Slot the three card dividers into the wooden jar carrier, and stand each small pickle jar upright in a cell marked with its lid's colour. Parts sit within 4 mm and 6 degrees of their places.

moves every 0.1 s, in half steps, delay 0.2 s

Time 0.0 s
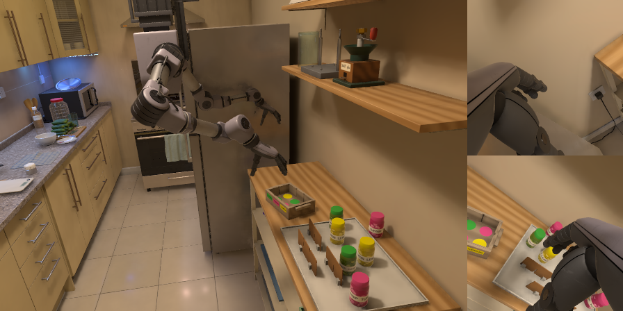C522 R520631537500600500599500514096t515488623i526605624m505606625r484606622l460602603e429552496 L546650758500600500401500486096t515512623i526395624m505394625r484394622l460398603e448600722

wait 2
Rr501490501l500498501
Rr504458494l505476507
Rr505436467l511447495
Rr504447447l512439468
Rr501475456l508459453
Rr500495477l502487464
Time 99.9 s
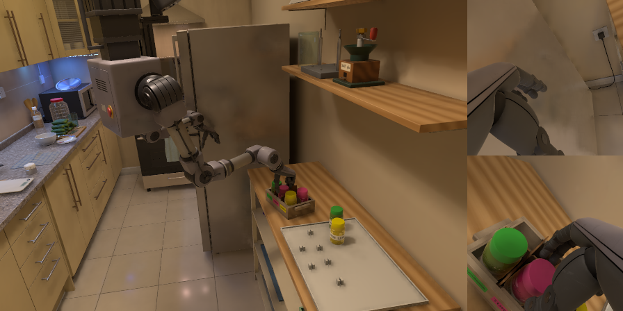C522 R543680592500600500578500562059t515510625i524584626m505584626r488541560l473539554e455629538 L449670729500600500420500440096t515512623i526395624m505394625r484394622l460398603e381620651

hold
Rr500500501
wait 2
R502480500t500497500i500504500m500504500
R505462495t500495500i500505500m500505500
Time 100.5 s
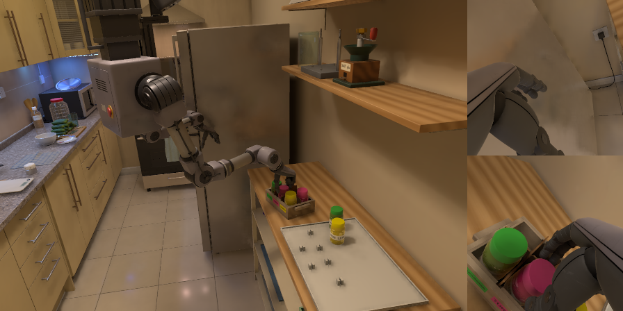C522 R543680592500600500578500562056t515511624i524582626m505582626r489540566l473538559e455629538 L449670729500600500420500440096t515512623i526395624m505394625r484394622l460398603e381620651

R519454483
R533462465
R555476446
R568490432
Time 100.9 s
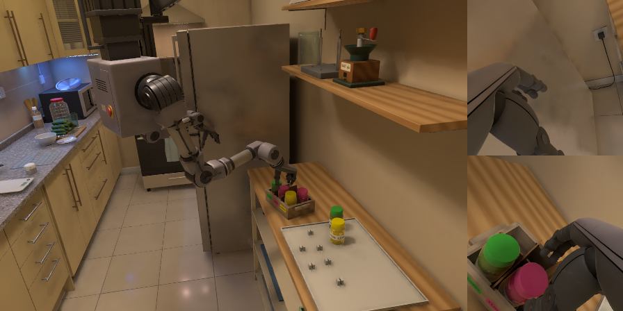C522 R545674591500600500578500562064t515507624i524586626m505586626r489540566l473538559e456629537 L449670729500600500420500440096t515512623i526395624m505394625r484394622l460398603e381620651

R574500424
R572504425
R572508425
R576508422500502500500
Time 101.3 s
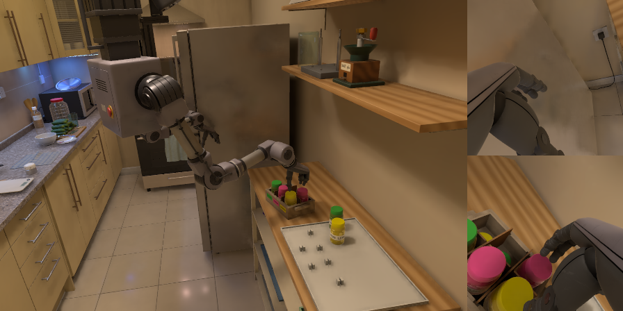C522 R558671578500600500578500562065t515507624i524587626m505587626r489540566l473538559e467627526 L449670729500600500420500440096t515512623i526395624m505394625r484394622l460398603e381620651

R576506424
R574506424
R569506428
R564506433
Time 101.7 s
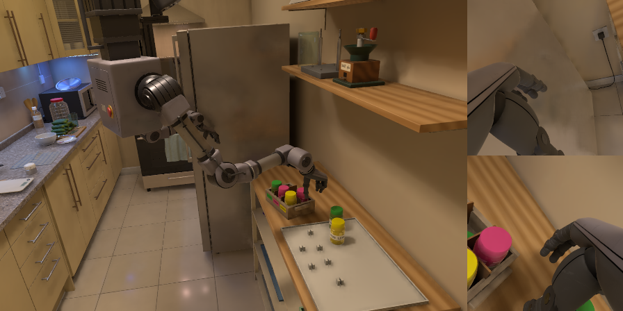C522 R573672562500600500579500562065t515507624i524587626m505587626r489540566l473538559e480621517 L449670729500600500420500440096t515512623i526395624m505394625r484394622l460398603e381620651

R555506446
R545504456
R531502468
R522502478
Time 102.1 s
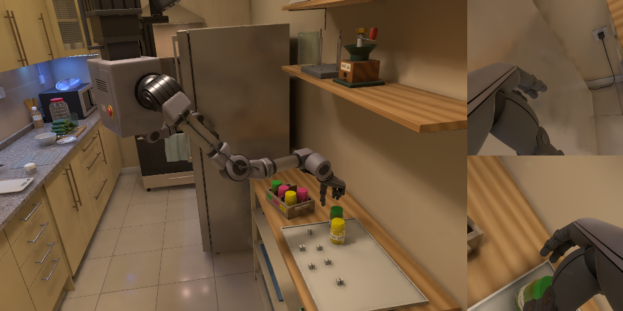C522 R586674548500600500579500562065t515507624i524587626m505587626r489540566l473538559e491614513 L449670729500600500420500440096t515512623i526395624m505394625r484394622l460398603e381620651

R510502489
R503500497
hold
hold
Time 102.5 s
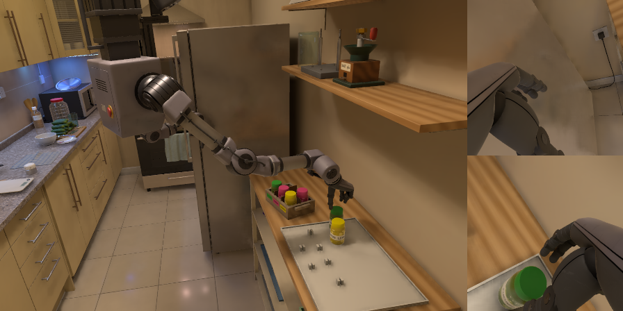C522 R592674543500600500579500562065t515507624i524587626m505587626r489540566l473538559e496609513 L449670729500600500420500440096t515512623i526395624m505394625r484394622l460398603e381620651

hold
hold
hold
R500502500
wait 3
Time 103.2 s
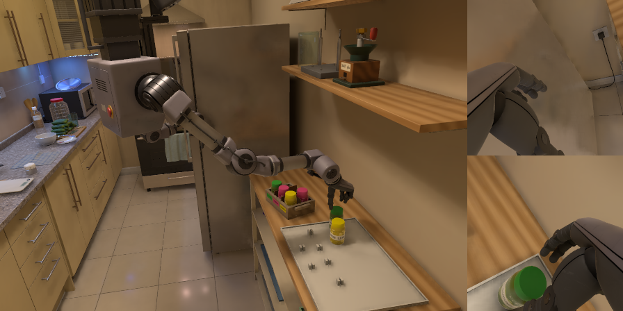C522 R591674543500600500579500562065t515507624i524587626m505587626r489540566l473538559e496609513 L449670729500600500420500440096t515512623i526395624m505394625r484394622l460398603e381620651

R498516500500502500500t500504500i500498500m500496500
R498534500t500507500i499495500m500493500
R498538500t500511500i499491500m500490500
R502528500t500512500i499489500m500489500
R502516500t500511500i499489500m500489500
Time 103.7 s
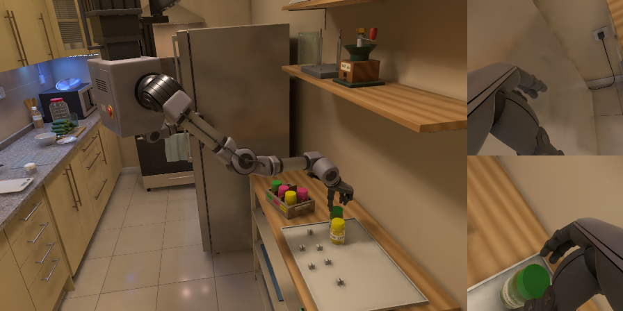C522 R591678543500600500579500561060t515509624i524585626m505584626r489540566l473538559e496609515 L449670729500600500420500440096t515512623i526395624m505394625r484394622l460398603e381620651

Rt500498500i499489500m500494500
Rt500507499i500497499m500496498
Rt502525494i499491497m500489495r500500498l500500498
Rt504542486i499485495m500484493r500500497
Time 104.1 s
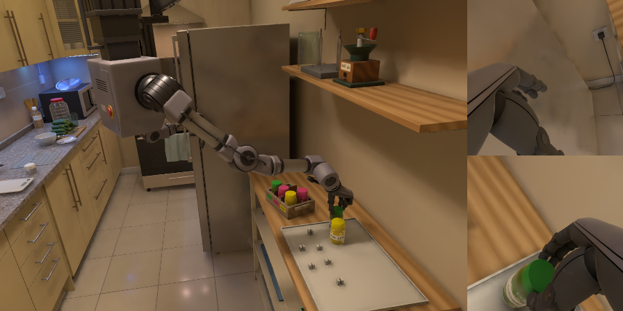C522 R592681543500600500579500561044t515516625i523575626m505574626r489540566l473538559e497608517 L449670729500600500420500440096t515512623i526395624m505394625r484394622l460398603e381620651

Rt505543485i498481495m500481493l500500497
Rt505543484i498477494m500477492r500500497
Rr500500497l500500498
Rl500500498
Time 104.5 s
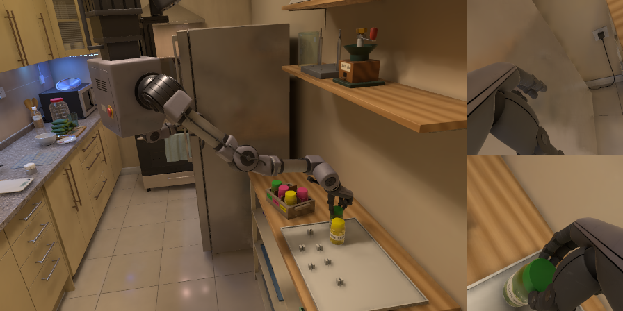C522 R591682543500600500579500561041t515519624i523575625m505574625r489540563l473538557e497608517 L449670729500600500420500440096t515512623i526395624m505394625r484394622l460398603e381620651

Rr500500497l500500498
hold
Rr500501497l500501498
R500494500
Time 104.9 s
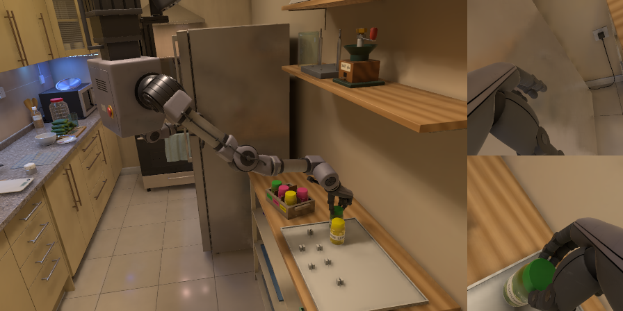C522 R591682543500600500579500561040t515519624i523575625m505574625r489540559l473538554e497608517 L449670729500600500420500440096t515512623i526395624m505394625r484394622l460398603e381620651

R500482500
R500458500r500501499l500501498
R500430502
R495410512500498500500
